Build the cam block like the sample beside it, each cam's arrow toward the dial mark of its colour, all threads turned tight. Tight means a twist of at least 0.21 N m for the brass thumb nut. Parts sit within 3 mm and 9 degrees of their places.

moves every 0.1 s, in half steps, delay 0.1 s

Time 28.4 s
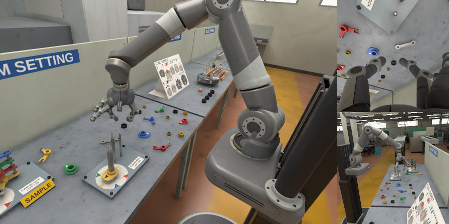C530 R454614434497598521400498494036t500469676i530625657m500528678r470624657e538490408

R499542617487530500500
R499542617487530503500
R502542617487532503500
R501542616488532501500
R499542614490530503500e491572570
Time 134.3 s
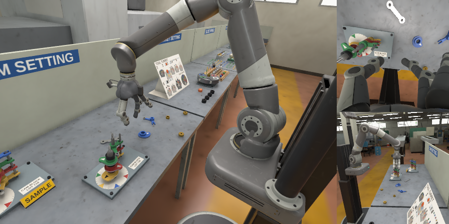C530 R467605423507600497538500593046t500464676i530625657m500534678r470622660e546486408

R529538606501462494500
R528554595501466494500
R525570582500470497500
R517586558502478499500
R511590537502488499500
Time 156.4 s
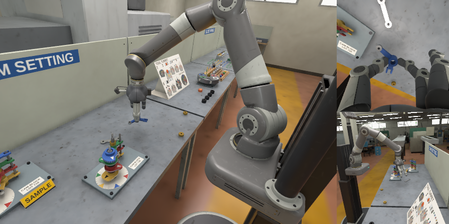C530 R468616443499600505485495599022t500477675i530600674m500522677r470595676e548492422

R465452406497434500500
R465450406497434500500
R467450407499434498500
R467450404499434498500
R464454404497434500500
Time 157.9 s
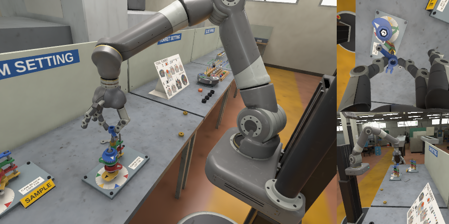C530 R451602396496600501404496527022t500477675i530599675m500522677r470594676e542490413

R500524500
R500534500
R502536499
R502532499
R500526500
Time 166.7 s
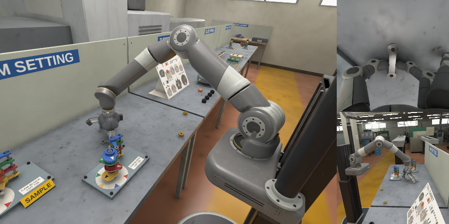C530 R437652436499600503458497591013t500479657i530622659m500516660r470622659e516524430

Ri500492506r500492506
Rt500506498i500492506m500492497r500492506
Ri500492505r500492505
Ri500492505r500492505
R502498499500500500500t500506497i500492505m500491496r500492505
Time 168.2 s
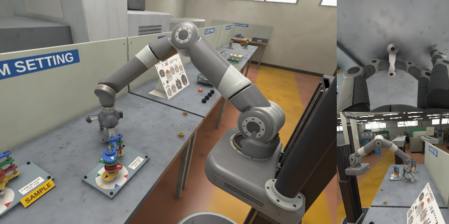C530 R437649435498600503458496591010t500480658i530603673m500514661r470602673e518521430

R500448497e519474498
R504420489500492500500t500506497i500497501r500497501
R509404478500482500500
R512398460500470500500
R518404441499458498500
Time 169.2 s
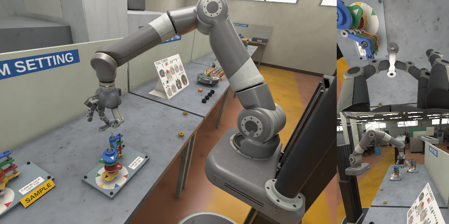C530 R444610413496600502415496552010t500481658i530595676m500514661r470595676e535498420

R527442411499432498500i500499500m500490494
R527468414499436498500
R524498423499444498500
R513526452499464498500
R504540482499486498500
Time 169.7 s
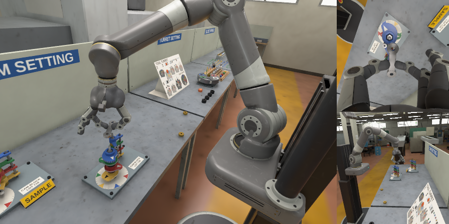C530 R451600389496600500400496494010t500481658i530594676m500514661r470595676e541491413

R500530497
hold
hold
hold
hold
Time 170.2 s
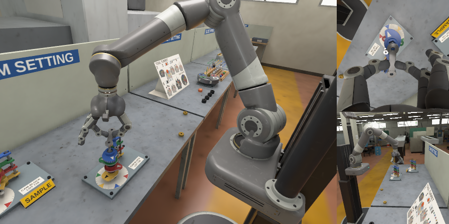C530 R452605387497600500401497487010t500481658i530594676m500514661r470595676e538493415

hold
R502504499
R502512499
R500514500498500501500e496508511
R501514502e496508511
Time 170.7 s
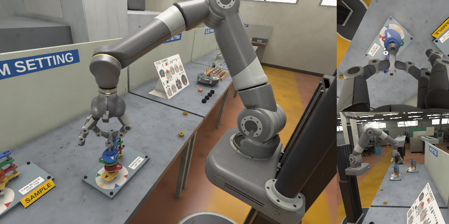C530 R452607387497600500401497488010t500481658i530594676m500514661r470595676e538493415

R501516502e493508508
R502520499
R500520500
R500516500t500505498m500492496
R500508500t500502499m500497499
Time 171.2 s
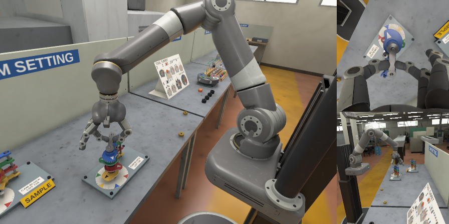C530 R452612387496600499401496488010t500481658i530594676m500514661r470595676e536495417

R500500500t500499500m500501500
Rt500498500m500502500
Rt500496500m500504500
Rt500495500i500502499m500506500r500502499
Rt500495500i500516492m500508500r500515492
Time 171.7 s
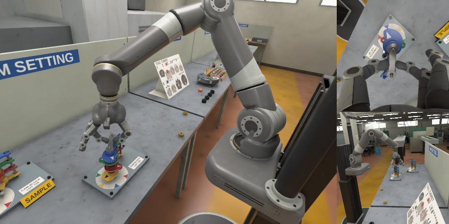C530 R452613387496600499401496488015t500478658i530594676m500517661r470595676e536496417

Ri500520489m500506499r500517491
Rr500516490
Ri500516489r500515489
Ri500510493m500501500r500512491
Rt500491509i500501499m500509508r500503498
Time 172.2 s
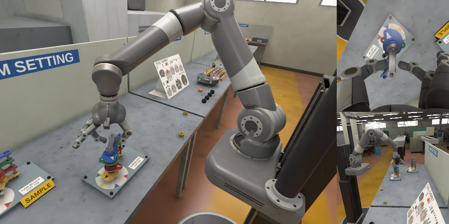C530 R452613387496600499401496488026t500474658i530618662m500523660r470617663e536496417

Rt500472518i500486509m500531518r500488508
Rt500449520i500476515m500547519r500475516
Rt500447511i500475514m500552510r500474515
Rt500459501
Rt500478496
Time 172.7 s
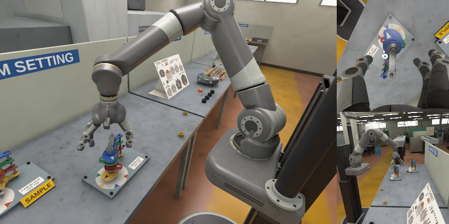C530 R452613387496600499401496488129t500424680i530596676m500576681r470597675e536496417

Rt500489497m500510498
hold
R500498500t500503499i500494500m500497499r500494500
R500488500t500511499i500488500m500489499r500487500
R502474499i500489500r500488500
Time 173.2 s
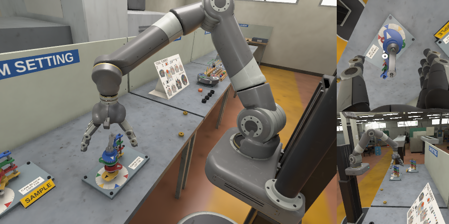C530 R452612387496600499401496488152t500411677i530587679m500586679r470587678e536496417

R503460500t500509499i500489499m500490499r500489499
R504452502t500507500i500489500m500489500r500489500
R510446510500498500500t500507500i500489500m500488500r500488500
R519448518500496500500t500507500i500488500m500488500r500488500
R533464530500494500500t500507500i500488500m500488500r500488500
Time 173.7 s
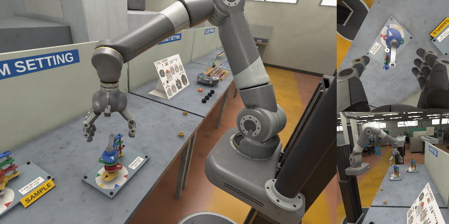C530 R454600388496600499401495486120t500425676i530569678m500568678r470568678e542491414

R546486540499492498500t500508500i500488500m500488500r500488500e548484506
R550506545499490498500t500508500i500488500m500488500r500488500e545490513
R551520547500490500500t500509499i500488500m500488500r500488500e541492511
R551526547500490500500t500510499i500488500m500488500r500488500
R550526545500490500500t500511500i500488500m500488500r500488500
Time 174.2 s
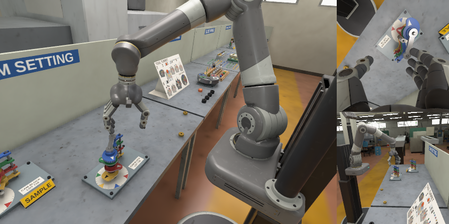C530 R466600399495600498403495478091t500435676i530550678m500550678r470550678e555486415

R550526545500490500500t500511500i500488500m500488500r500488500
R551526547502490499500t500511500i500488500m500488500r500488500
R550526545502490499500t500511500i500495500m500495500r500495500
R550526545500488500500t500512500i500495500m500495500r500495500e535502516
R553526545500488500500t500512500i500496500m500496500r500497500e536504518
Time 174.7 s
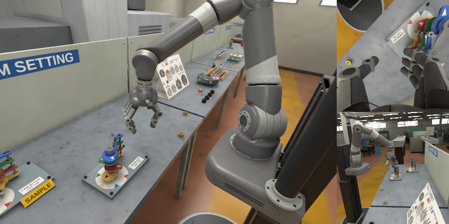C530 R480607412495600498405495468062t500450676i530536678m500536678r470535678e565485417

R551526547500490500500t500512500
R550526545500490500500t500501500i500499500m500499500r500499500
R551526544500490500500t500503499i500497499m500497499r500497499
R550526545500490500500t500504500i500499500m500499500r500499500
R550526545500490500500t500504500i500499500
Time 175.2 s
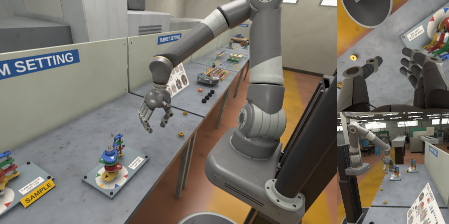C530 R494614425495600497409494458048t500460676i530531678m500531678r470532678e576486422

R550526545500490500500t500506499i500498500m500498500r500498500
R550526545500490500500t500503500i500501500m500501500r500501500e535510519
R550526545501490502500i500499500m500499500r500499500e535512519
R551526547503490500500i500502500m500502500r500501500e535512516
R551526547502490499500i500501500e532514516
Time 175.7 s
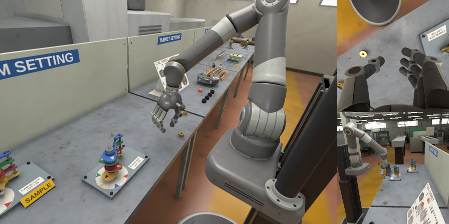C530 R508622437494600496414493450042t500465676i530531678m500531678r470531678e585488427

R550526545500490500500
R550526545500490500500
R551526544500490500500
R550526545500490500500
R549526543502492499500
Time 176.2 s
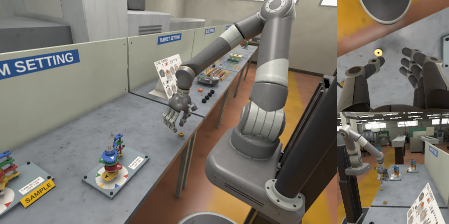C530 R522629450494600495419493441043t500466676i530532678m500532678r470532678e595493431

R540526535502492499500
R528524526500494500500
R515522513
R505520504
hold
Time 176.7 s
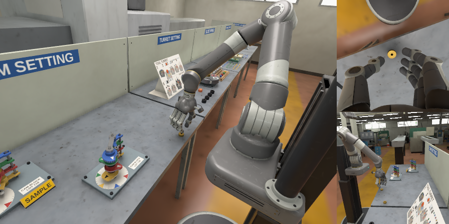C530 R530636457494600495422492437043t500466676i530532678m500532678r470532678e600497436

R499502498
hold
hold
R500516500
R501532502
R501538502e492520526
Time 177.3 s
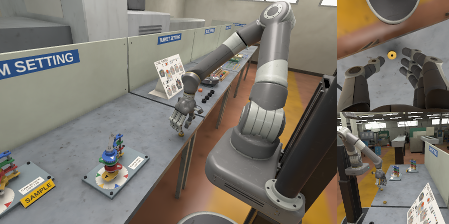C530 R530638457495600495422493437043t500466676i530532678m500532678r470532678e599498437

R501536502t500504500i500496500m500496500r500496500e493520523
R502530499t500510500i500495500m500490500e491516517
R500522500503498500500t500504500i500495500m500496500r500495500e491510512
R499510498t500504500i500495500m500495500r500496500e495504506
R502502499500500500500t500504500i500495500m500501500r500496500e498500501
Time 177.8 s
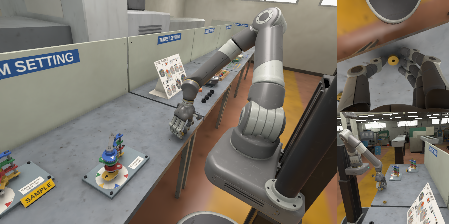C530 R530647457494600496423493437031t500472675i530528678m500526678r470528678e597503443

Rt500501500i500500501r500499500
Rt500503500i500500499m500498500
Rt500506498i500498499m500496499r500498499
R499502498t500508498i500496499m500494499r500497499
R499498498i500497499
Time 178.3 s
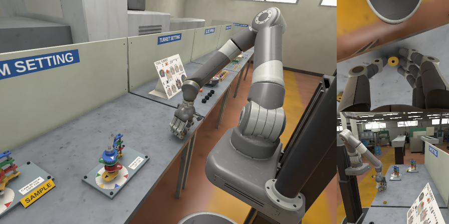C530 R530647457495600496423493437028t500474675i530524677m500526678r470525677e596503443

R499476498t500507498i500497499m500493498r500497499
R498450497500498500500t500507498m500492498r500497500
R487422487500492500500i500498500m500491498
R476408475500484500500e518460448
R456416456500472500500r500499500
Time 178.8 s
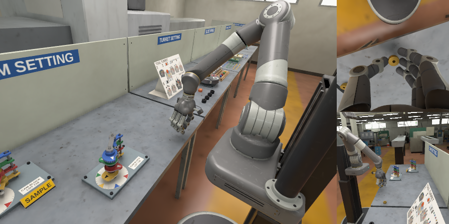C530 R528634455495600496426493433027t500476675i530520677m500527679r470521677e599498437

R440432438498462501500i500499500
R426450426497454500500t500505499
R418464417499448498500t500504499
R416472413500446500500i500501500
R416472413498446501500t500504499m500493498r500501500e444510523
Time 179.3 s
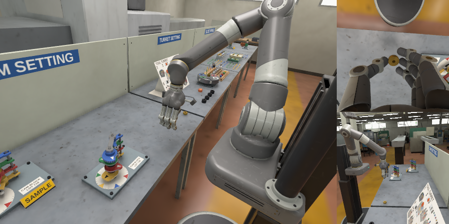C530 R510619436497600494458494409027t500476675i530519677m500527679r470520677e593492431

R418472417498446501500t500503499e438514525
R418472417498446501500e429516519
R416472413500446500500m500492498e423516514
R416472413500446500500
R417472415498448501500
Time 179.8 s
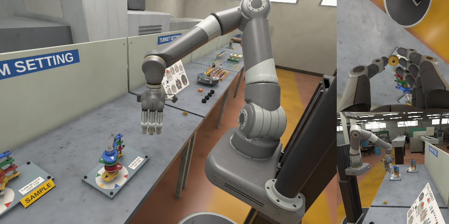C530 R487611412501600494509494401028t500475675i530520677m500526679r470521677e574495435

R418472417498448501500
R420472415498446501500
R419472414498446501500
R419474418500448500500
R425476422501452502500e412526474
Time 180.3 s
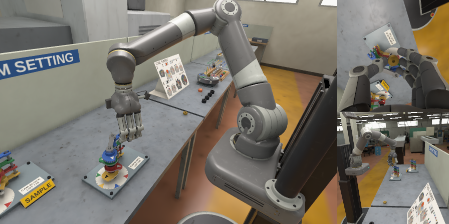C530 R465604389504600494557493418028t500475675i530520677m500526679r470521677e548500433

R444486440500464503500
R465496464498478501500
R483500485498490501500
hold
hold
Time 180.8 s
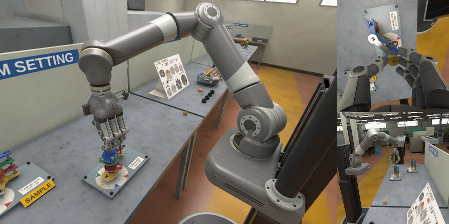C530 R453602377506600495576493435028t500475675i530520677m500526679r470521677e532505428

R503500500501500502500
R501500502
R500500500500498500500
R498502501500486500500
R498506501500470500500
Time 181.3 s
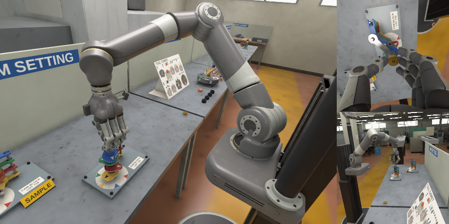C530 R454602377505600496577493436028t500475675i530520677m500526679r470521677e532505428

R498508501497458500500
R498510501497450500500
R500512500500454500500
R500512497500462500500
R500510497500478500500
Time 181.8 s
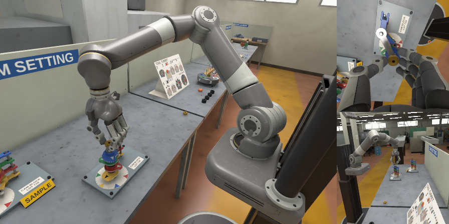C530 R453605377507600497596493472028t500475675i530520677m500526679r470521677e530507429

R500508500500492500500
Rt500505499
hold
hold
R501504502500542500500e511468469
R501504502500586500500e521450456
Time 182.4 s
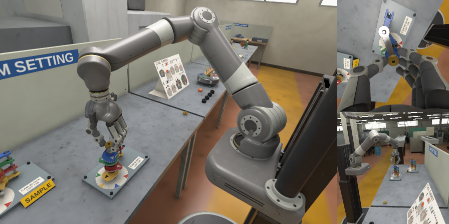C530 R453606377507600498597493479027t500475675i530520677m500526678r470521677e529508429

R501502502501602502500
R502502503500602500500
R502502503500604500500t500504499
R503502500500604500500m500493498
R503502500500602500500t500503499
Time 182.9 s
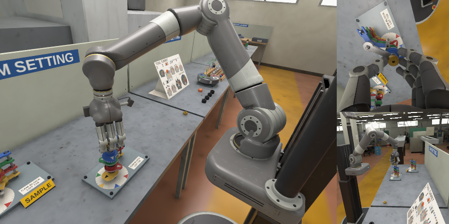C530 R453606378503600494545493411027t500475676i530520677m500526678r470521677e534498420

R503502500498602501500e517476477
R503502500498602501500e517468457
R503502500498600501500
R502502499500598500500t500505499
R502502499500596500500m500493498
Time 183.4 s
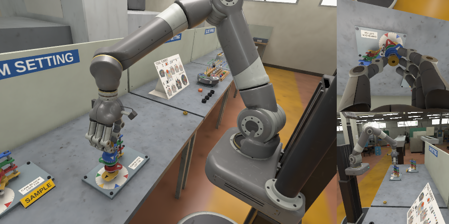C530 R454606378495600494452493412027t500475675i530520677m500526678r470521677e539490409

R502502499500596500500
R502500499500596500500
R499502498498596501500
R499502498498596501500
R499500498500596500500
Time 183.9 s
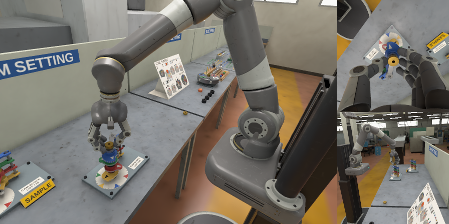C530 R454606377492600499401492485027t500475676i530520677m500526678r470521677e541485398

R499502498500596500500
R499502498500596500500
R497500500500596500500
R497502500500598500500t500504499
R497502500501600502500
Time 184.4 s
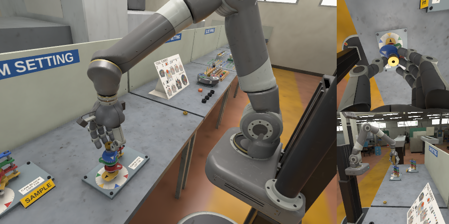C530 R454606377495600505429493570027t500475676i530520677m500526678r470521677e539484389

R497502500501602502500
R497502500500604500500e483508488
R497502502500606500500
R497502502500608500500
R498502501500610500500
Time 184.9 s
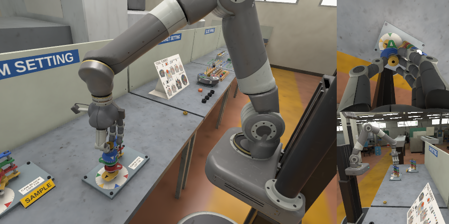C530 R454606377502600507519493598027t500475676i530520677m500525678r470521677e536485384

R497502502500610500500
R497502502500610500500t500503499m500496499
R498502504500610500500t500501500m500499500
R500502503498568501500t500498500i500502500m500501500r500502500
R501502502498480504500t500497500i500503500m500502500r500503500
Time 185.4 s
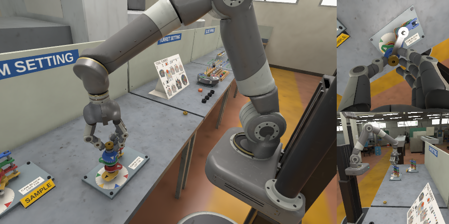C530 R453606377507600502595493532028t500475676i530520677m500526678r470521677e533486380

R504502502498416507500t500495500i500505500m500503500r500505500e517492519
R504500499496398508500m500504500
R504500502495400506500t500496500i500504500m500501500r500504500
R501500502495400504500i500504501r500503501
R500500500498396501500r500503501
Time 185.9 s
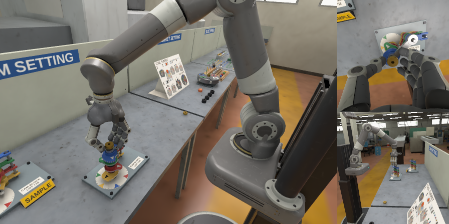C530 R454607377501600501560499580037t500470676i530525677m500530678r470526677e536485384

R500500500500396500500i500503501
R500500500500396500500
R500500500500396500500r500501500e498504527
R500500500500396500500
R500500500500398500500
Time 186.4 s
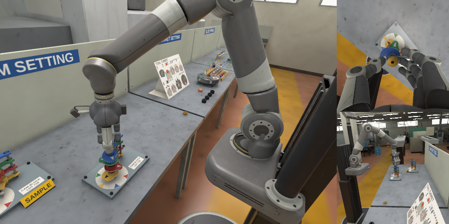C530 R454607377500600500465500594038t500468676i530529678m500529678r470529678e537485390

R500500500500398500500
R500500500500396500500
R500500500500396500500
R500500500500396500500e498510530
R500500500502398499500
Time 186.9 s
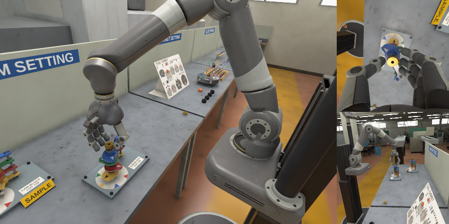C530 R453607377499600500402499522038t500468676i530529678m500529678r470529678e536487396

R501500502502398499500
R500500500500396500500
R500500500499396498500
R500500500500398500500
R500500500500396500500e497514532
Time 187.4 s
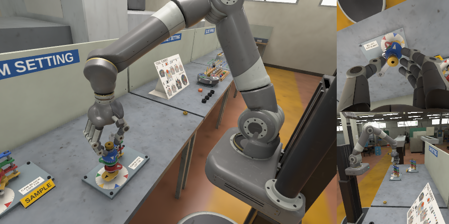C530 R454607377500600500429500430038t500468676i530529678m500529678r470529678e536489404

R502500499502396499500
R501500502500396500500
R500500500500398500500e495522539
R500500500500398500500
R498500501500396500500e492524536
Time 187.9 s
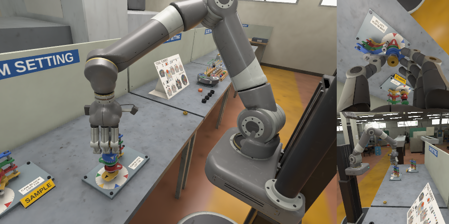C530 R454606377500600500520500402038t500468676i530529678m500529678r470529678e535494413

R500500500500398500500
R502500499500402500500t500502500i500499500m500498500r500499500e494524532
R502502499502402499500t500505500i500496500m500495500r500495500e490532540
R500502500502400499500m500495500e485556562
R498500501500420500500t500505500i500496500m500495500r500495500e486562567
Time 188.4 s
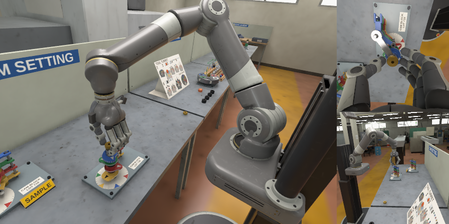C530 R454607377500600500592500461035t500470676i530528678m500528678r470528678e533501423

R500500503500462500500t500502500i500499500m500499500r500499500
R500500500500490500500t500505498i500499499m500496498r500499499
R500500497t500509497i500497499m500494498r500497499
hold
R502500499500520500500m500494498
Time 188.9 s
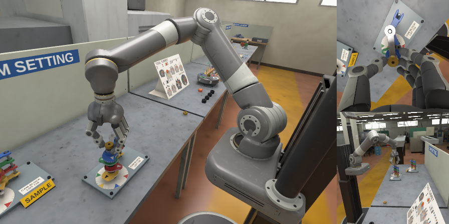C530 R453607377500600500600500498028t500474675i530524677m500525678r470524677e531509431

R502498499500560500500e502496496
R502498499500588500500t500508498i500498500m500492498r500498500
R502500499500598500500
R502498499500598500500t500507498e505484486
R502498499500598500500t500506498
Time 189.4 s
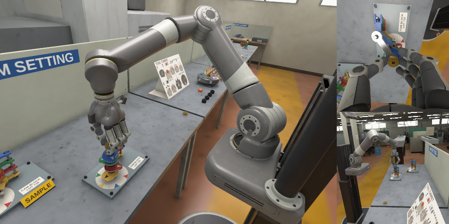C530 R453607378500600500582500443027t500475675i530521677m500526678r470520677e532507429

R500500497500598500500t500506498m500494499r500501500
R500498497500598500500t500505499i500501500e503486485
R499498498500598500500t500504499
R499500498500598503500
R499500498501598502500t500504499i500501501r500501501e507484482
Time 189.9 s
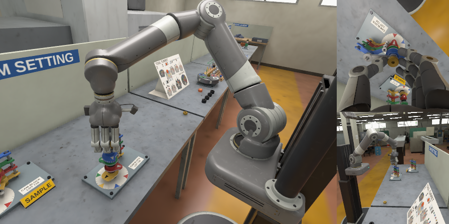C530 R454607377500600500503500400028t500474676i530521677m500525679r470521677e533502425

R500500500500598500500m500495499e504478472
R500500500500600500500e511456439
R500498500500600500500t500504499i500501500m500496499r500501500e510456434
R500498500498602501500t500503499
R498500501498602501500
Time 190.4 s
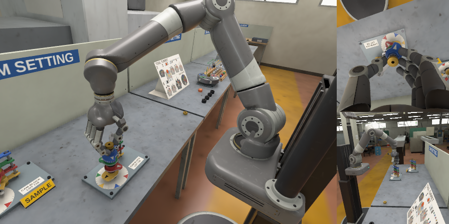C530 R454607377500600501420501440028t500473676i530522678m500525679r470522678e535494412

R500498500500602500500
R499498498500602500500
R500500500500602500500t500504499e505490476
R500500500500602500500t500505499
R500500500500602500500i500499500m500495499r500499500
